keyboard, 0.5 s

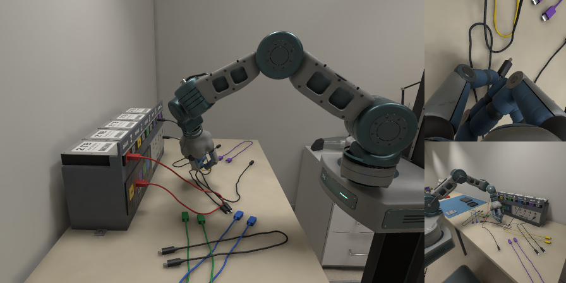R -20 371 826, 18 87 46, 93 0 -38, 0, tips 0 -6 155, -23 0 95, 0 13 155, 16 0 125. Base. Camera 434, 1 33 95, 100 -3 0

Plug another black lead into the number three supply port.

> r1 s1 x1 middle 0 1 0
